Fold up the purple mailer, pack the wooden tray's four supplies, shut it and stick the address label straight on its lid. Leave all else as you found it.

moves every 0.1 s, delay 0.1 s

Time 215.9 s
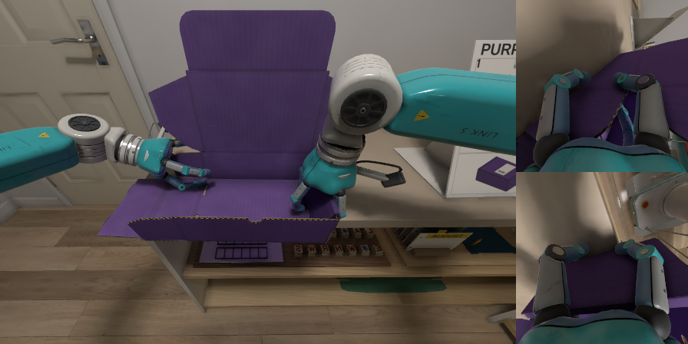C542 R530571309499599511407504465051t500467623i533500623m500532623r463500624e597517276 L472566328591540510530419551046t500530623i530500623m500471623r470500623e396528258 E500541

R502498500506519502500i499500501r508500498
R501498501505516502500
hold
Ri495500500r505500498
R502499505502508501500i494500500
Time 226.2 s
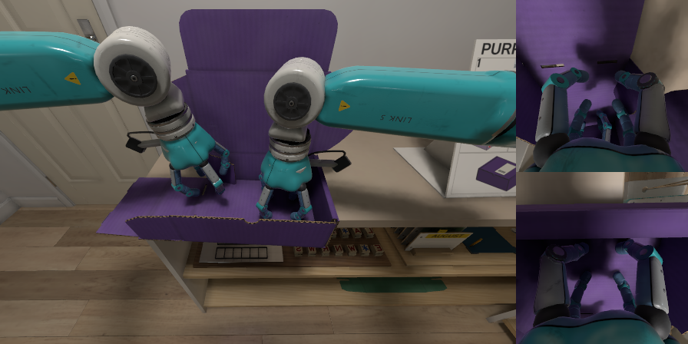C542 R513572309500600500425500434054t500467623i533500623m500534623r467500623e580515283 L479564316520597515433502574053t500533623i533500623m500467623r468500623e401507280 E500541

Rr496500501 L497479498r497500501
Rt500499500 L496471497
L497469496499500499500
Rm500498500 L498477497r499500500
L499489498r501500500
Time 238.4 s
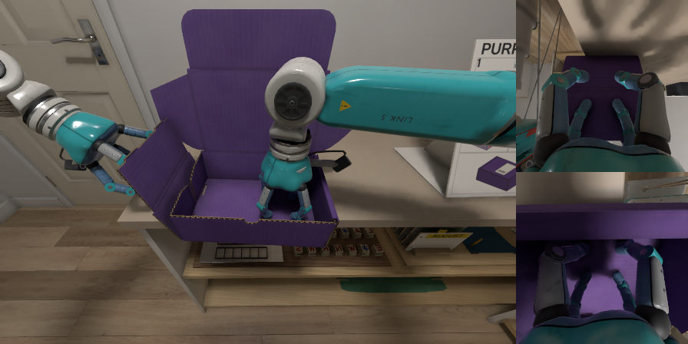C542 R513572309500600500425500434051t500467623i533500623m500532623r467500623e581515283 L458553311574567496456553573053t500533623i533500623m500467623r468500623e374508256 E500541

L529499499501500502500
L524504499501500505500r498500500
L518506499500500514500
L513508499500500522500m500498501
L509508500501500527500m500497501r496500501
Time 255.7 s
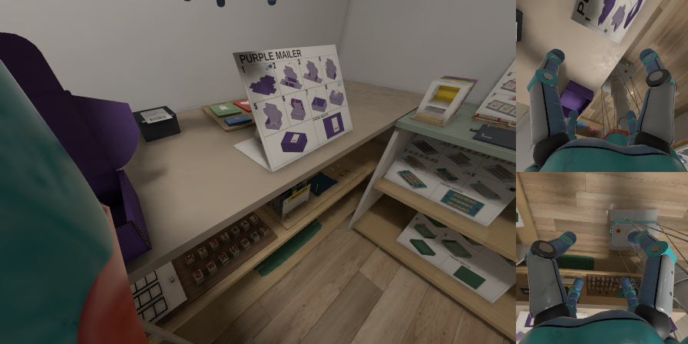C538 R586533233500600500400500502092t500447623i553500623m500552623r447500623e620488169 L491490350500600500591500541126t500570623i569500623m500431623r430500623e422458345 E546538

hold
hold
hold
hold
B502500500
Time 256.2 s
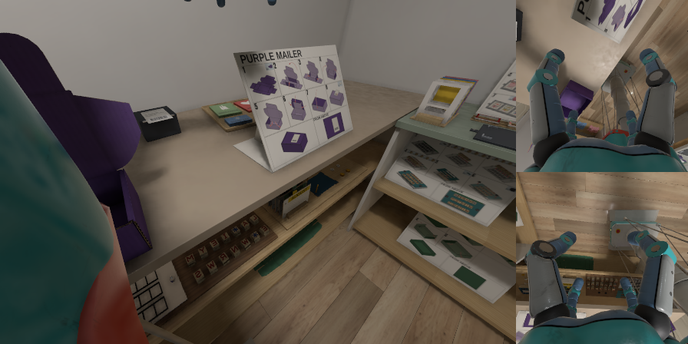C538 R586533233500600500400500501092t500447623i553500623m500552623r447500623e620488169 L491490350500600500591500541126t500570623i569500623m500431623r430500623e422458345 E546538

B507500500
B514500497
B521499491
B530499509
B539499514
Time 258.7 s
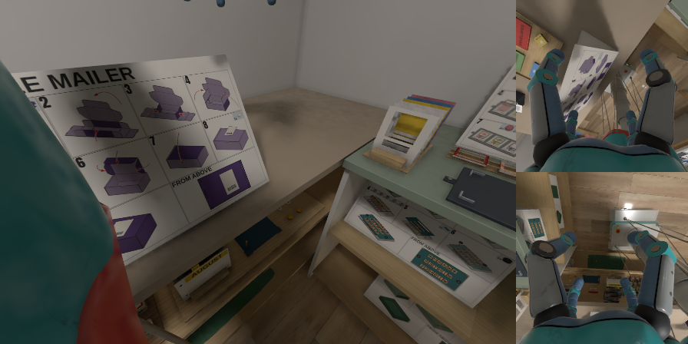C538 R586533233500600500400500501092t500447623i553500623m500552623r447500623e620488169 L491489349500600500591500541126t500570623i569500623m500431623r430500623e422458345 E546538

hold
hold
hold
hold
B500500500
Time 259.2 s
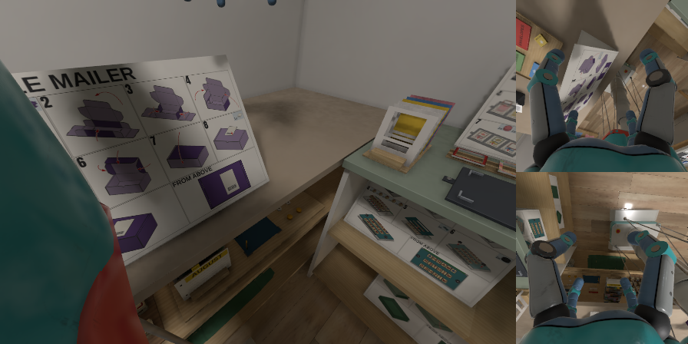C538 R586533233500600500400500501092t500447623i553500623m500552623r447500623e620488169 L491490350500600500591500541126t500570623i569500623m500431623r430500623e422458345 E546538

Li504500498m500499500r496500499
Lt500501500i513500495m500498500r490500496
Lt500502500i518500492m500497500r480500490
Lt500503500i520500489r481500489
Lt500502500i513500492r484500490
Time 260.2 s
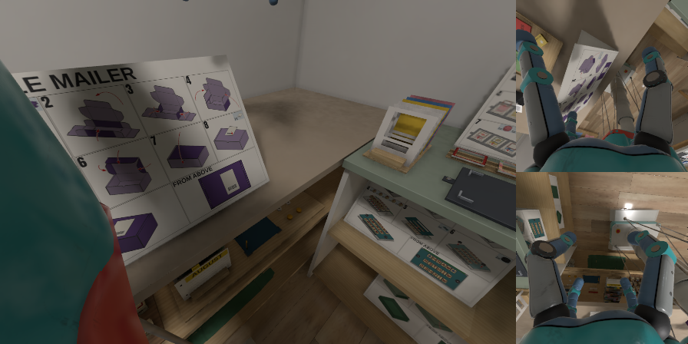C538 R586533233500600500400500501092t500447623i553500623m500552623r447500623e620488169 L491490350500600500591500541126t500573623i595500610m500427623r404500609e422458345 E546538

L454502526500498500500t500495500
L454503526t500496501m500505501
L456503526501498500500t500485503i499500500m500522504r502500502
L456503526t500496501i501500499m500507502r501500500
L455503526500498500500t500488502i499500500m500519502r502500502
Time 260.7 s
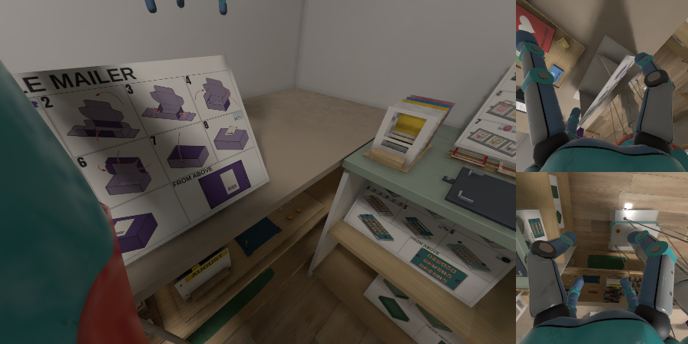C538 R586533233500600500400500501092t500447623i553500623m500552623r447500623e620488169 L468492364500600500590500544105t500560625i593500611m500442626r405500609e404451334 E546538

L455503526500498500500t500508498i503500497m500489497r499500499
L456503526501498500500r497500497
L456503526501498500500i502500498r497500497
L456503525m500493498
L455503525500498500500t500501499
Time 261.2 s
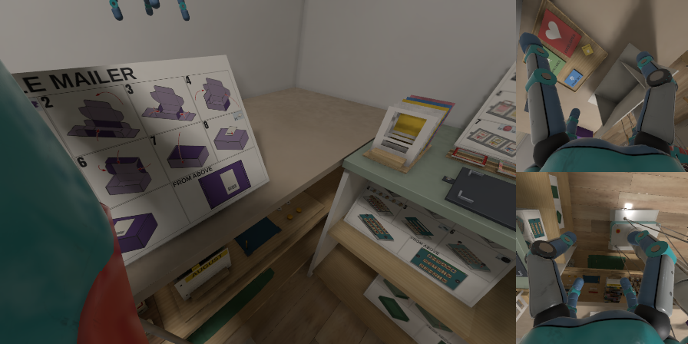C538 R586533233500600500400500501092t500447623i553500623m500552623r447500623e620488169 L442495380500600500588500547119t500566624i591500613m500435624r406500611e396442324 E546538

L456505526r498500498
L457509525501498501500i504500497
L461519523
L465527520500498501500r498500498
L474536515i503500497
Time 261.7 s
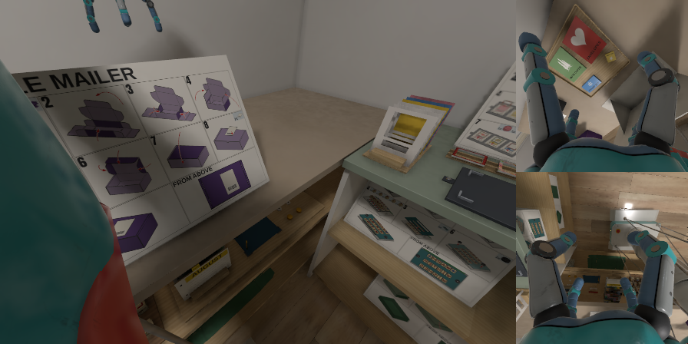C538 R586533233500600500400500501092t500447623i553500623m500552623r447500623e620488169 L423501392500600500587500550120t500567623i592500612m500433623r407500611e395443324 E546538

L481543511501498500500i503500497
L487546507i503500497r498500498
L490547505501498501500
L491549505r498500498
L491549505500499500500r498500498
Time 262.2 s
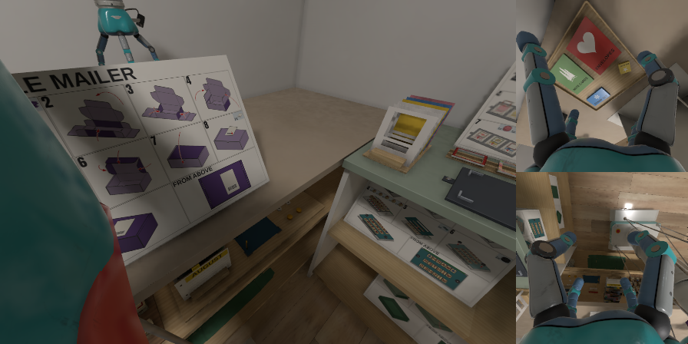C538 R586533233500600500400500501092t500447623i553500623m500552623r447500623e620488169 L414529397500600500585500553120t500567623i593500611m500433623r409500613e397453330 E546538

L491548505500498500500
L491548504
L492549504501499500500
L492545504501499500500r496500497
Re500500500 L495528503e508518506
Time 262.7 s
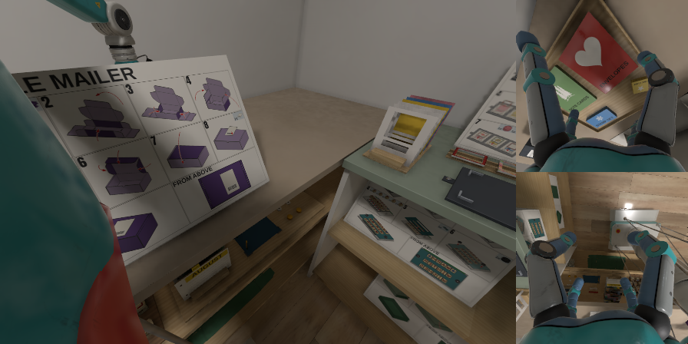C538 R586533233500600500400500501092t500447623i553500623m500552623r447500623e620488169 L410553399500600500584500555120t500567623i593500611m500433623r410500614e399466334 E546538

hold
L500498500r497500497
Lr497500497
L499500500500499500500r497500497
L499509501
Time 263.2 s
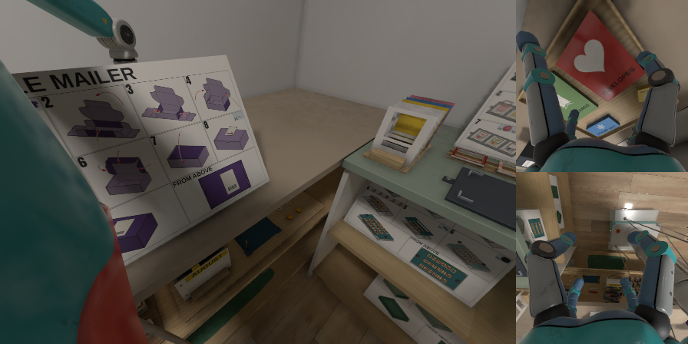C538 R586533233500600500400500501092t500447623i553500623m500552623r447500623e620488169 L409558400500600500583500555120t500567623i593500611m500433623r407500612e401471336 E546538

L499518502500498500500
L498523503
L498522503500498500500
L499518501
L499513500
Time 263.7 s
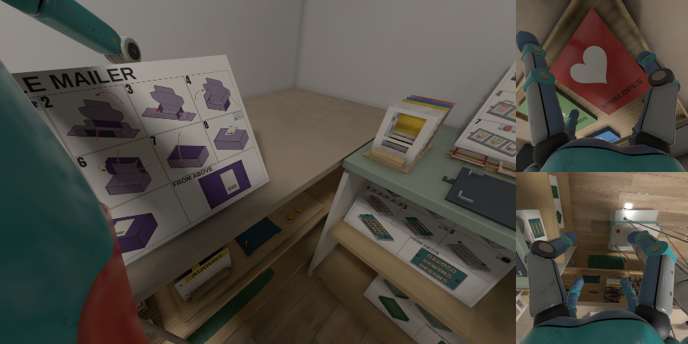C538 R586533233500600500400500501092t500447623i553500623m500552623r447500623e620488169 L409568401501600500581500558120t500567623i593500611m500433623r407500611e405479337 E546538

L499510500
L499509500
L499508500
L500507500
L500504500
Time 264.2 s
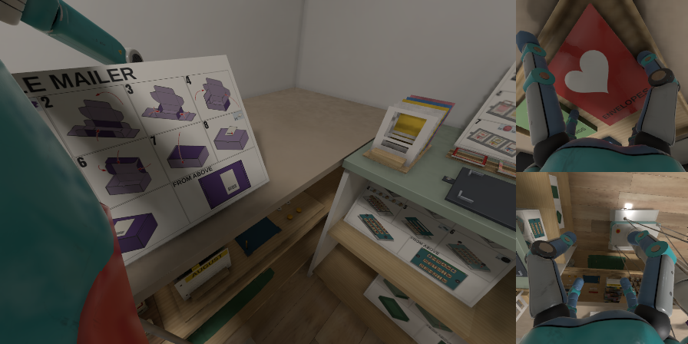C538 R586533233500600500400500501092t500447623i553500623m500552623r447500623e620488169 L408574401500600500581500558120t500567623i593500611m500433623r407500611e407485338 E546538

hold
hold
hold
L500501498
L501502497t500495500m500503500
L501502497m500510500
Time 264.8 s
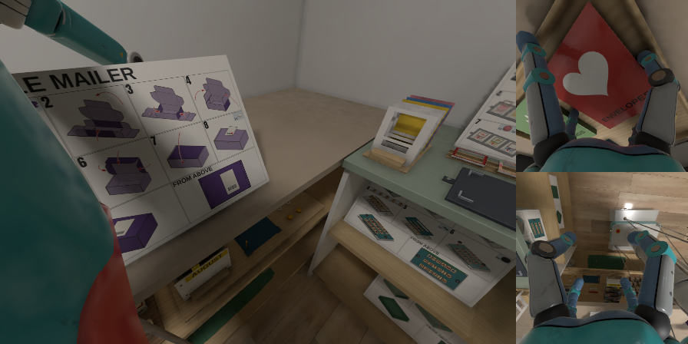C538 R586533233500600500400500501092t500447623i553500623m500552623r447500623e620488169 L408575401500600500581499558121t500567623i593500611m500433623r407500611e407486338 E546538

Lt500494500m500505500
L500502499m500506500
Lm500506501
Lt500496501
Lt500496502m500509502
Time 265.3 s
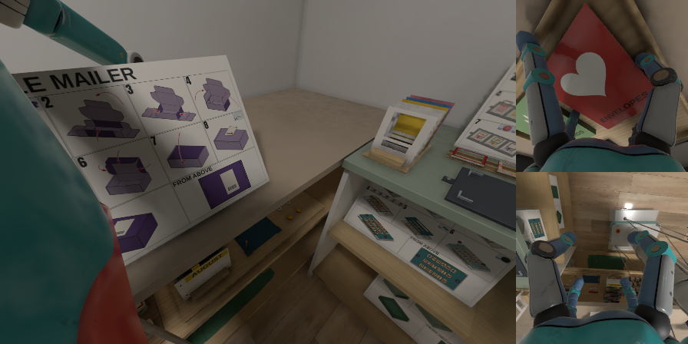C538 R586533233500600500400500501092t500447623i553500623m500552623r447500623e620488169 L409575401500600500581499558114t500563622i593500611m500437622r407500611e407485338 E546538

Lt500485503i501500499m500525502r499500499
Lt500475501i498500502m500539498r502500502
Lt500472500i495500504m500541496r505500504
Lt500472499i495500504r505500504
Li495500504m500540495r505500504
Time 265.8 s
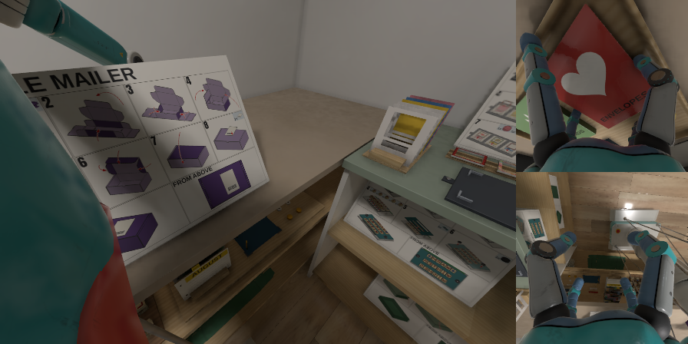C538 R586533233500600500400500501092t500447623i553500623m500552623r447500623e620488169 L409575401500600500581499558106t500560624i590500614m500441623r410500614e407485338 E546538

Li496500503r504500503
hold
hold
L500498499t500475499i499500501m500538496r501500501
L500492498500500500500t500476500m500536497
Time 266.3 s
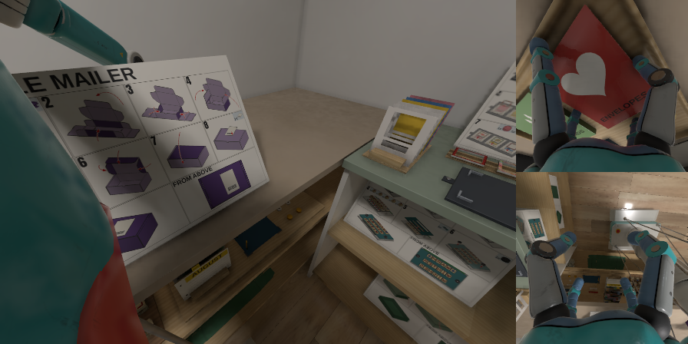C538 R586533233500600500400500501092t500447623i553500623m500552623r447500623e620488169 L409575401500600500581500558105t500560624i586500617m500441623r414500617e407485338 E546538

L499487499t500478500m500535497
L499482499500501500500t500481500m500531498
L503470498500509500500
L505456497500518500500
L507449495500522500500
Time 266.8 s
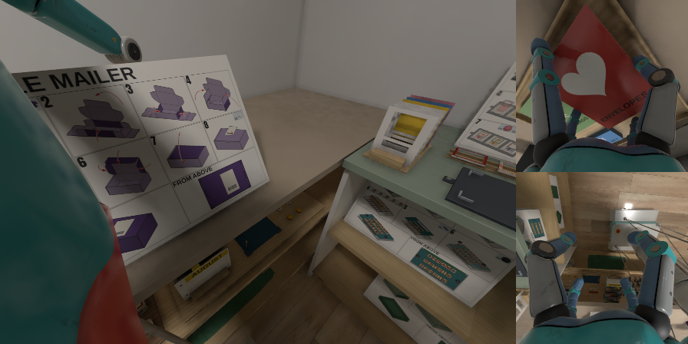C538 R586533233500600500400500501092t500447623i553500623m500552623r447500623e620488169 L410565400500600500586500551106t500560623i585500618m500441623r415500618e404478337 E546538

L507448494499523500500
L507449495499523500500
L507449496499523499500
L507449495499522499500
L507448495500522500500
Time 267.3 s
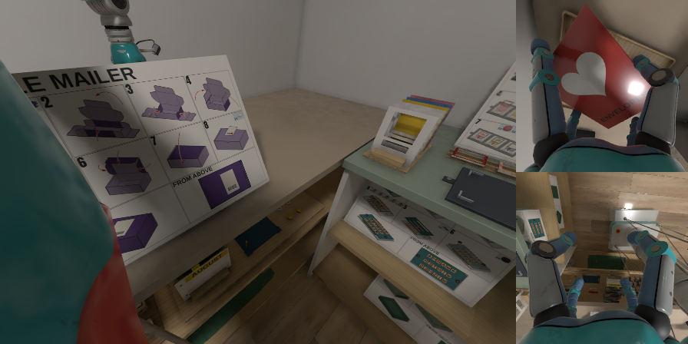C538 R586533233500600500400500501092t500447623i553500623m500552623r447500623e620488169 L413537398500600500600500510106t500560623i585500618m500441623r415500618e398459332 E546538

L507450495500522500500t500479500m500532498
L507449495499523500500
L510451493499523500500
L514452490499523500500
L522459485499522500500
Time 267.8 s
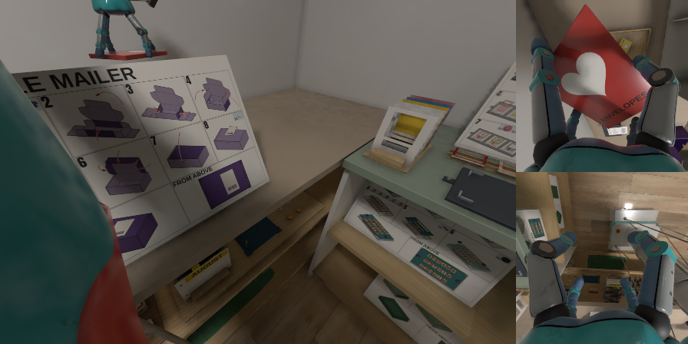C538 R586533233500600500400500501092t500447623i553500623m500552623r447500623e620488169 L419508394500600500593500464106t500560623i585500618m500441623r415500618e396446326 E546538

L530466481500522499500
L536476477500523499500
L540485475499523500500
L542491474499522500500
L543494473499522499500
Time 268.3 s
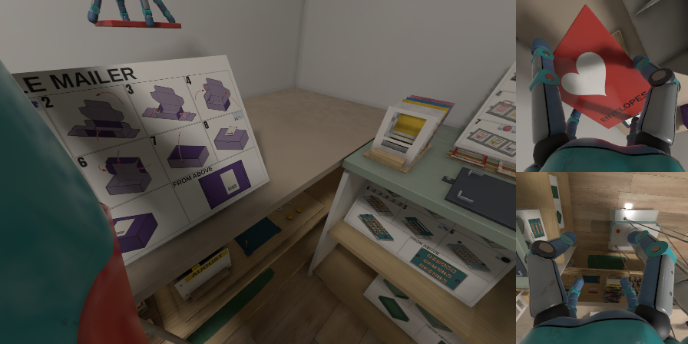C538 R586533233500600500400500501092t500447623i553500623m500552623r447500623e620488169 L436497384500600500573500431106t500560623i585500618m500441623r415500618e395442323 E546538

L543495473500523499500
L543495473500523500500
L543495472499523500500
L543495473499523500500
L543494473499523499500
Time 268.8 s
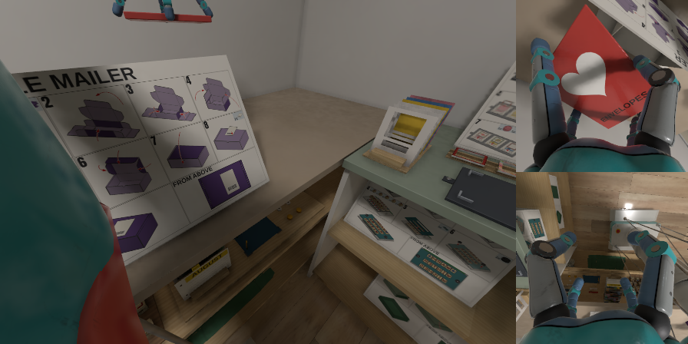C538 R586533233500600500400500501092t500447623i553500623m500552623r447500623e620488169 L459495369500600500538500407106t500560623i585500618m500441623r415500618e398446328 E546538

L543494472499522499500e521517521
L543495472500522500500e528517523
L544495472500523500500e534518524
L543495472499523500500e536517522
L539495475500521500500e536511518
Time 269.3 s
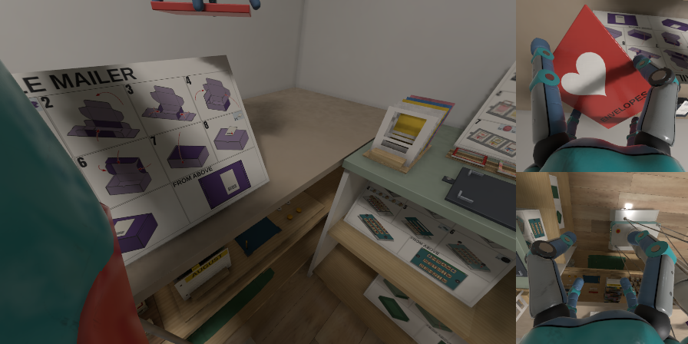C538 R586533233500600500400500501092t500447623i553500623m500552623r447500623e620488169 L484492353500600500492500400106t500560623i585500618m500441623r415500618e415457342 E546538

L524496484500513500500e523504510
L508497493
hold
L499499500500500499500
L500499500
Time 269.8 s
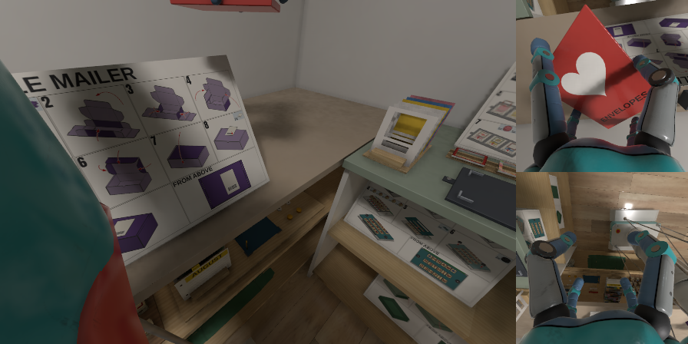C538 R586533233500600500400500501092t500447623i553500623m500552623r447500623e620488169 L490491349500600500480500402106t500560623i585500618m500441623r415500618e421458344 E546538

hold
hold
B495500505
B487500514
B478500526
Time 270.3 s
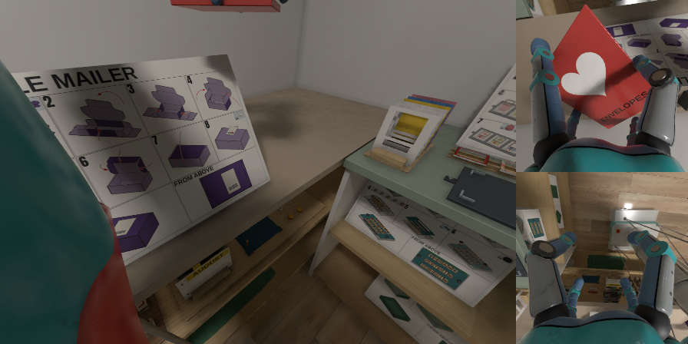C538 R586533233500600500400500501092t500447623i553500623m500552623r447500623e620488168 L491492349500600500480500402106t500560623i585500618m500441623r415500618e421458345 E546538

L495497497 B468500537
R498498499 B460500548
L498498498 B452500559
L499498499 B445500570
B440500579
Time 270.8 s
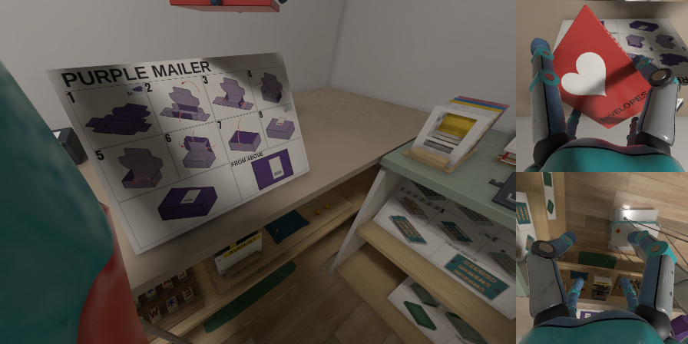C538 R586533233500600500400500501092t500447623i553500623m500552623r447500623e621488169 L490491349500600500480500402106t500560623i585500618m500441623r415500618e425458347 E546538

R499499499 L498498499 B436500588
R499499500 B432500597
L499499499 B430500603
R499498499 L498498498 B431501604
B433502603
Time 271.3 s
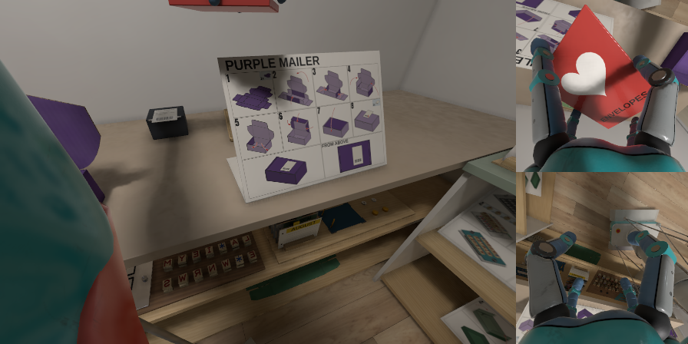C538 R586533233500600500400500501092t500447623i553500623m500552623r447500623e622489169 L490491349500600500480500402106t500560623i585500618m500441623r415500618e426458349 E546538

B435502603
B439502601
B443502596
B449504588
B456505580
